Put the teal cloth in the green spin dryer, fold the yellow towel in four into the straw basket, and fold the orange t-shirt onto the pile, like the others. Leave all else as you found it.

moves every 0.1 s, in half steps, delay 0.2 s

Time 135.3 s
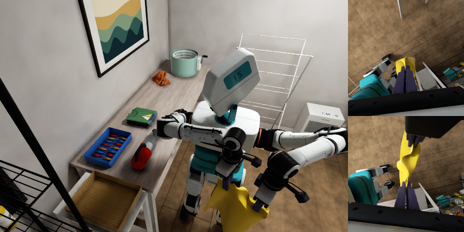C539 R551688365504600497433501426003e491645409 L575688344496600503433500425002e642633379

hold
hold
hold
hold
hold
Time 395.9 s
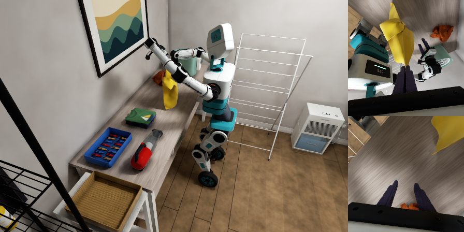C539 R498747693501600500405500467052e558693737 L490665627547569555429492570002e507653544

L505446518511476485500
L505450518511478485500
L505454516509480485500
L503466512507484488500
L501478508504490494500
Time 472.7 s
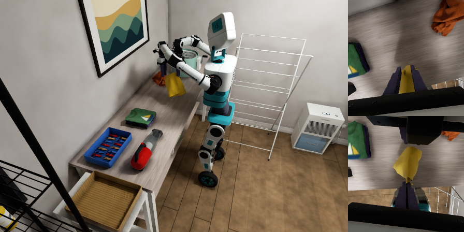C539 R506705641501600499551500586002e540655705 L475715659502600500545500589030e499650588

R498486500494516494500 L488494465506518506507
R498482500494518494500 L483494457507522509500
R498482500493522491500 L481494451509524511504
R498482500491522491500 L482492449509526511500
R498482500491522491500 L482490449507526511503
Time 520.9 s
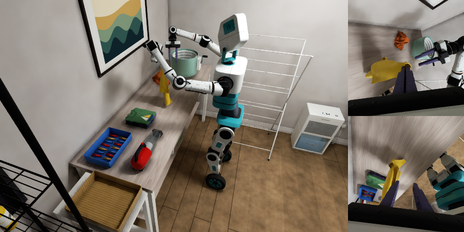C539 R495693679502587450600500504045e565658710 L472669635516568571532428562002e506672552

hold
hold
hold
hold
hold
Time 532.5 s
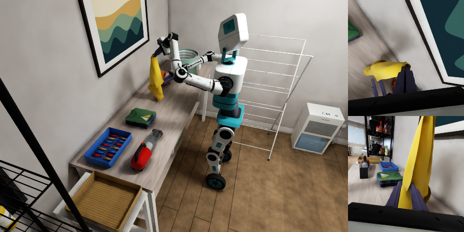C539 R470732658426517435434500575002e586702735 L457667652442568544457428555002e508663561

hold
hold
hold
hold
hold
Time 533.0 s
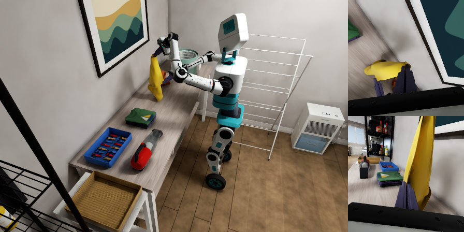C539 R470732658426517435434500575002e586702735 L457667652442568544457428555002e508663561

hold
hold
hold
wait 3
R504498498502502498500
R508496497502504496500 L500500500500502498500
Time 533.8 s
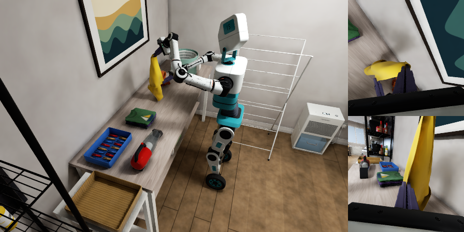C539 R470732658426517435434500575002e586702735 L457667652442568544457428555002e508663561

R515494491505506490500 L500498498500506498500
R519492489509508487500 L502500498502508500500
R523490488511510485500 L502500498502510500500
R527488486511510485500 L502500498500510498500
R527488486509510485500 L500498498500510498500
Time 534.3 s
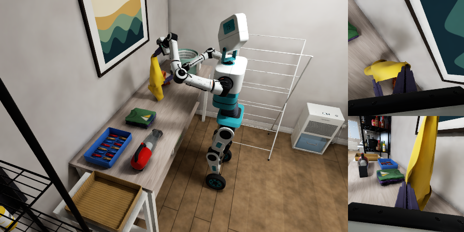C539 R474730656424527441439501579002e585690736 L457667651445568548460428557002e508664559

R527488486511510483500 L502500498500512498500
R527488486511510483500 L500500498500512498500
R529488488511510483500e488400467 L502500498502510500500
R529488488511512483500e491398459 L502500498502510500500
R527488488511512483500 L502500498500512498500
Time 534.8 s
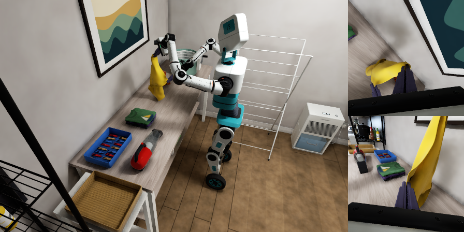C539 R482726652424544452447502585002e583666732 L457666651451569554465428560002e507665557

R527488486511512483500 L500500498500512498500
R529488486511510483500 L502500498500512498500
R529486486507510482500 L502500496500510500500
R527484486501510482500 L502498496500510500500
R527484486497510482500 L504500498500512498500
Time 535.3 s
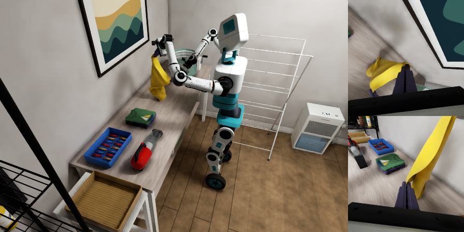C539 R490722649428559465457501590002e583642718 L458667650458569559471429564002e507667556

R527482486493508483500 L504500496500512498500
R527480484489508483500 L504500494502512500500
R527480482489508483500 L504500494502512500500
R523484484491506485500 L504500496500510498500
R509484483493506491500e515474463 L502500496500508498500
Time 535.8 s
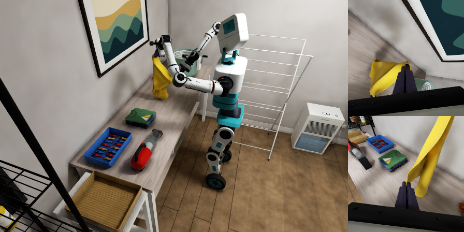C539 R497717645435568466466514593002e589625702 L459667649466569563478428566002e507668554

R505484486492506493500e501518536 L504498498500508500500
R521488493491506485500e490574618 L502500498500508500500
R531486492489506481500e495568604 L504500498500510500500
R531482490489506481500 L504500496500512500500
R529478480489508481500 L505498490500512498500
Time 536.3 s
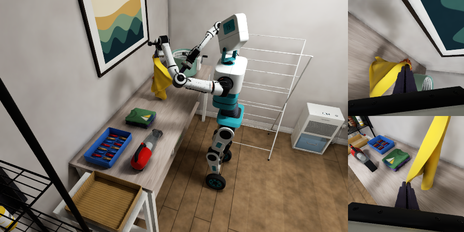C539 R502713642441572464474525593002e590631713 L460667649472570566482429568002e507669554

R528476478487508481500 L505498490502512498500
R527476482487506483500 L506500494500512500500
R529474480487504483500 L506502494500514500500
R532468476485504483500 L509500491500516498500
R532464472485502483500 L511500489500516498500
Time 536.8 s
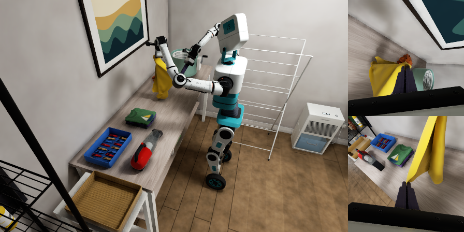C539 R510706636451577459485538591002e592634717 L461666647481570569490429569002e506669554

R532462472485500483500 L511500487502516498500
R534460472483498483500e503506510 L511500487502518498500
R534460472483498483500e503504508 L511498487500518498500
R534460470485500485500e502506506 L511498489500518498500
R534460470485500485500e502508506 L513498487500518500500
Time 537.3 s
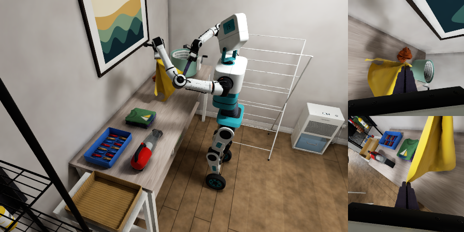C539 R519696629463577448492553585002e593636720 L464666643494569572499428570002e506670553

R532456470485500487500 L513500485500518500500
R530454470487500489500 L513500483500518498500
R530452468489500491500 L515500483500518498500
R528450466491498491500e494500498 L515500481502518498500
R528448466490498493500e492502497 L517500479502518498500
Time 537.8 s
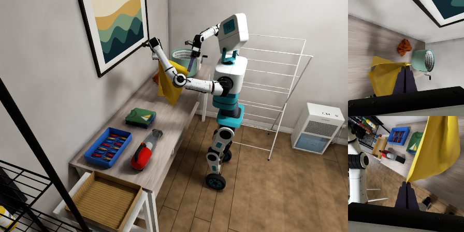C539 R527684621470574439499563577002e594636720 L468666639507569572510428569002e506669554

R528448466488500493500e494500498 L515500479500520498500
R528450468490500493500e490502497 L515500481500518498500
R526454472490500495500e486506497 L517500483500518498500
R520464477492500495500e486508499 L511502487500514500500
R513476483e488508499 L507500492500508500500
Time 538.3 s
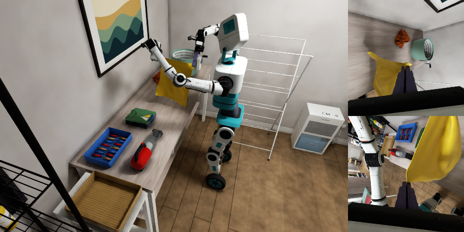C539 R535669611474569433503570571002e592636719 L473666633523568569521427565002e507668555

R507488490496498498500 L504500496500504500500
hold
R502498498
hold
hold
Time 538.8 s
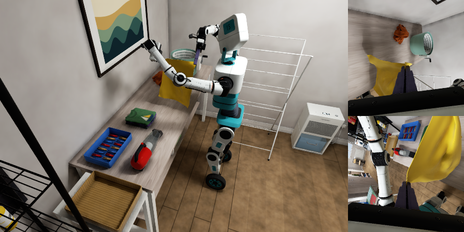C539 R536666610476569431504571570002e590637719 L474666632526568569523427564002e507668555

hold
hold
hold
hold
hold
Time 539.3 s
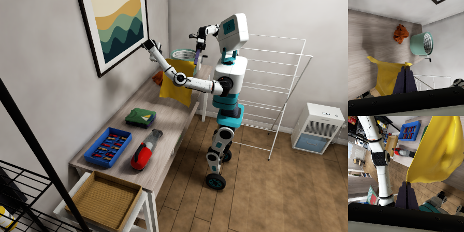C539 R536666610476569431504571570002e590637719 L474666632526568569523427564002e507668555

hold
hold
hold
hold
hold
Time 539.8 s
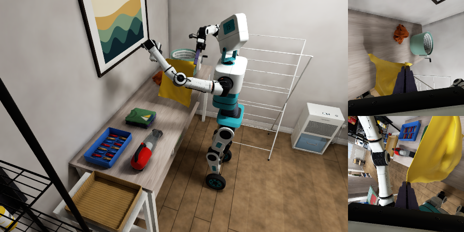C539 R537666610476569431504571570002e590637719 L474666632526568569523427564002e507668555

hold
hold
hold
hold
hold
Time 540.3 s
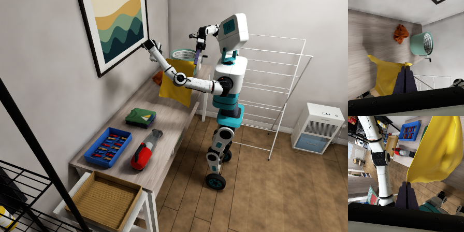C539 R537666610476569431504571570002e590637719 L474666632526568569523427564002e507668555

hold
hold
hold
hold
hold
hold
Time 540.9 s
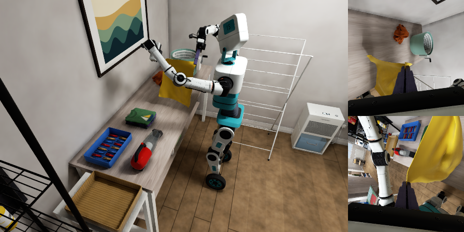C539 R537666610476569431504571570002e590637719 L474666632526568569523427564002e507668555

hold
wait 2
R500500498500500500500 L496500500500496500500
R500502496 L496500496500496498500
R499502490 L495502492500494496500
R499502486 L493502489500492494500
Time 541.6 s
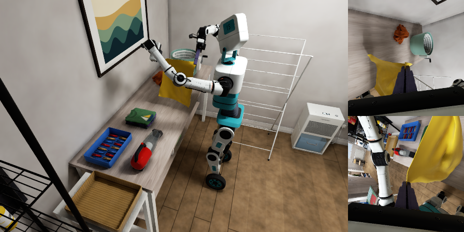C539 R536666609475569432504571570002e590637719 L474666631526568569522427564002e507668555

R497504484498502498500 L493502487499490492500
R497506482 L493502483499488490500
R497506480 L491502481499488488500
R498504478498500498500 L491502481499488488500
R497504480498502498500 L491502481499488488500
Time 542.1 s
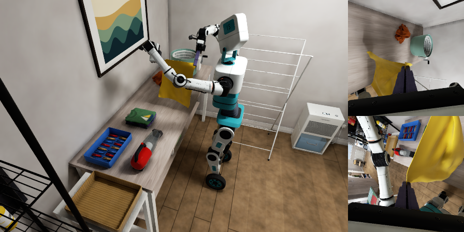C539 R536668605475568431505572570002e588636716 L473666627526566570511426566002e507669552

R497506480 L491504481499486488500
R497506480500502498500 L489504481499486488500
R498506478 L491502481499488488500
R498506478498500498500 L491502481499488486500
R497506480498500498500 L489502481499486488500
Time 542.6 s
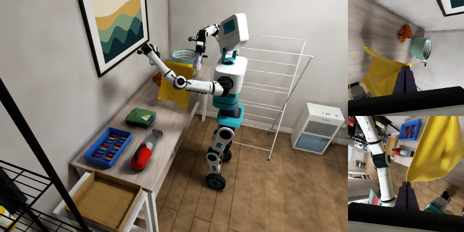C539 R535669600475569432508572569002e585634712 L471667622527564572495426567002e507670548

R497506480498502498500 L489502481499486488500
R498506478 L491502481499486488500
R498506478e495488482 L491502481499486488500
R497506480498502498500 L491502483499488488500
R499508482 L491504485499488488500
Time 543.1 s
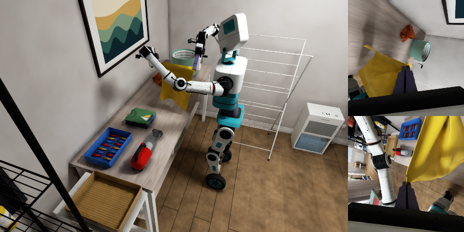C539 R533670594475568431510572569002e583632707 L470667617527562574479429567002e507672545

R501510486500502496500 L493506489499486488500
R505510492 L496508496499486488500
R508514501500500496500 L498510504499488486500
R509518509500502496500 L501514512499488486500
R511520515500502496500 L503518518499486488500
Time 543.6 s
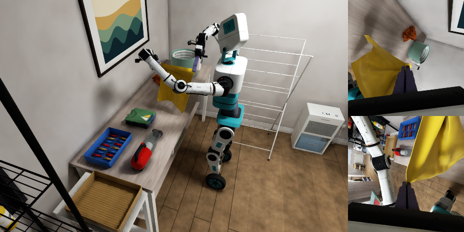C539 R533672592475569432513572568002e583631705 L470669614528559576465433565002e507674542

R513520517500502494500 L505520520497486488500
R513520519500502494500 L507520521497488488500
R515522519502502494500 L506520523499488488500
R513522519502502494500 L504520522499488486500
R515522521502502494500 L506520523497488486500
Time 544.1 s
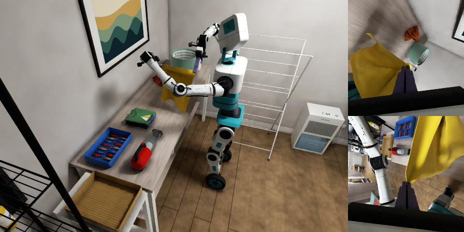C539 R536677596475570433518571568002e585632709 L472674619528558577451440563002e507680540

R514524525502502494500 L506522526497488490500
R516524529502502494500 L508524533499488492500
R518524531504502494500e519504519 L510524535499490492500
R518526535504502494500e521504519 L509524539499492492500
R519526537504502494500 L511524541498492494500
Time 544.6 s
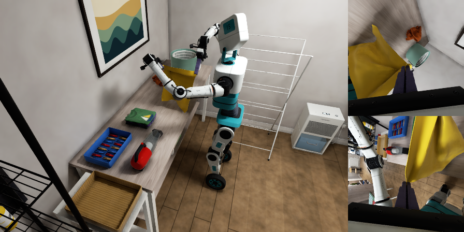C539 R539683603476573436523568569002e589633714 L475680626528557577441447561002e506685539

R519526539506502494500 L511524543498492494500
R519526539506502494500 L511526543498492494500
R519528537507502492500 L511526543498492494500
R519528537 L511524543498492496500
R519528539504502494500 L511524543498492496500
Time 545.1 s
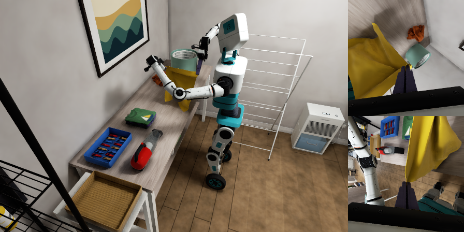C539 R543689614477577440528564572002e594636720 L480686637529557577435452559002e506689542

R519526539507502492500 L511524543498492494500
R519526539507500492500e521508517 L511524543498492494500
R519528539506500494500e523510518 L511524543498494496500
R519526539508500495500 L511524543498494496500
R519524541510500495500 L511524545
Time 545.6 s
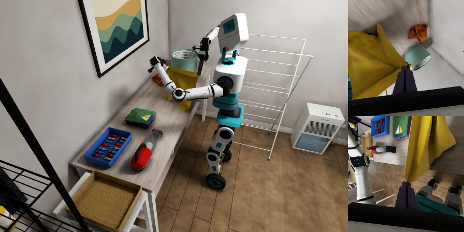C539 R547696624479580444531560574002e600639726 L484693648529557577431457558002e505692546

R519524541510500495500 L509522543498492498500
R519524541510500495500 L509522545
R519524541511500493500 L509520545498494500500
R519524541511498493500 L509522545498494498500
R519524541510498495500 L509520545498494498500
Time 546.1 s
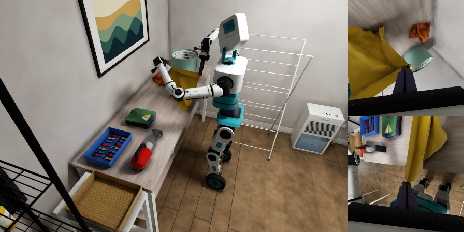C539 R551702635481586452534552578002e605643731 L488699659528558576429460557002e505695552

R519524543510500495500e521508510 L509522545498494500500
R521524544510500495500e522506508 L509520545498494500500
R521524542511498493500 L511520545
R519522541513498493500 L509520545498494500500
R519522541513498493500 L509520545
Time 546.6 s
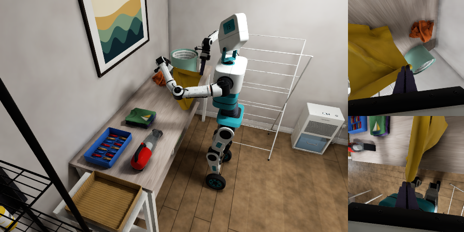C539 R556708648485591461536542583002e610646734 L493705672528560575427463557002e505696560

R521522544512500495500 L509518545
R521522544512500495500 L509518545498496500500
R521520542513500493500 L509518545
R519520541513498493500e518504505 L509516545500496502500
R519520541511498493500 L509516545500496504500
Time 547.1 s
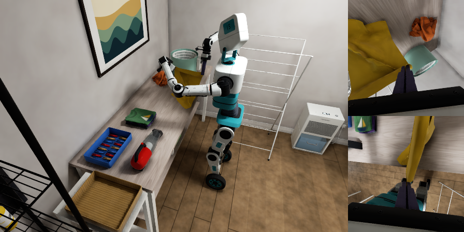C539 R559712658488595470537532587002e615649737 L496709682528561574426465558002e506696569

R519518541511500493500 L509516543
R517516537510500495500 L507514539500496502500
R514514529508498495500 L504512532
R513512519506498496500 L500508522500496502500
R509508513504500496500 L497504514
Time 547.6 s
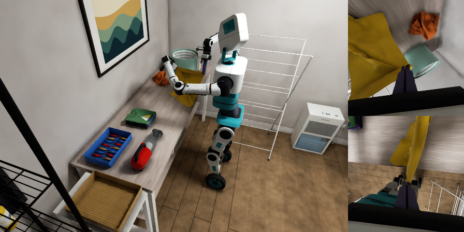C539 R563716668492597479538523590002e619652739 L500713692528562574427464558002e508696577

L497502508
hold
hold
hold
hold
hold
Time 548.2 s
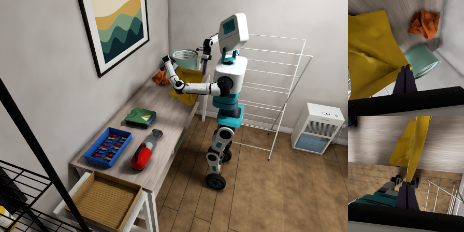C539 R564717670492598481539521590002e619653739 L501714694527562573427464557002e508696578

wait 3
R506502500 L506512506
R508504505 L519526511
R508504507 L537540517498498500500
R505502508 L549550519
R505500510 L555554520498498500500
R505500510 L553554520
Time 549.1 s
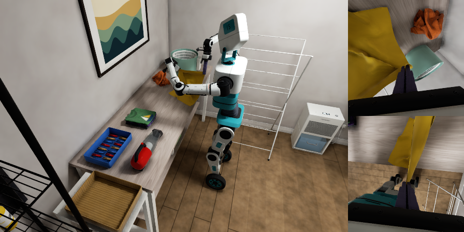C539 R565718671493598480538521590002e621654740 L508722697526563573426464557002e509700578

R505502510 L553552520
R503502510 L553554520498500500500
R503500508 L551554520
R503500508 L545550517498500500518
L524528506
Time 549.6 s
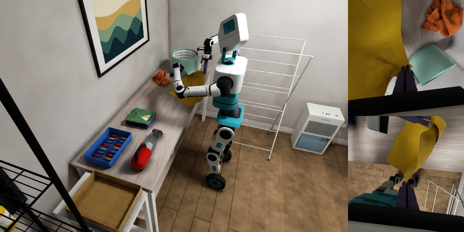C539 R566718674493598480538521590002e623656741 L523738703525564572426465557002e511708580

L496504494500500502531
L479486487500504506500
R500498500 L473480484499508510530
R500496502 L477484488499510516500
R500494500 L481494491499512520500
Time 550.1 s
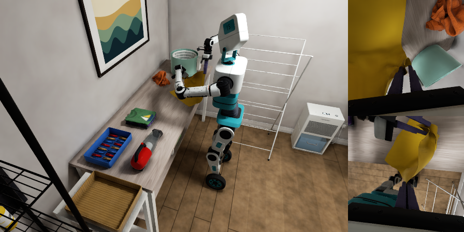C539 R566718675493598480538521590002e624657741 L521738701524566571430461560032e511707579

L480498493498514522500
R500496500 L481500491498514522497
R500496500 L482498493498514522500
R500496500 L480498493498514522500
R500496500 L480498493498514522500
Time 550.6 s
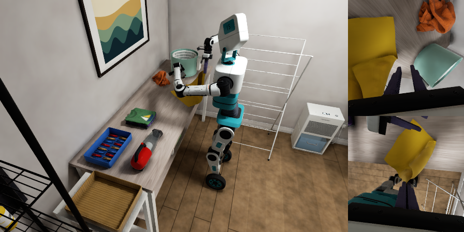C539 R566717675493598480538521590002e624657741 L516737699519571568446450567029e510703579

R500494500 L480498493498514522500
L480498493498514522500
R500496500 L483498491498514522496
R500496500 L481498491498514522500
R500496500 L480498493498514522495
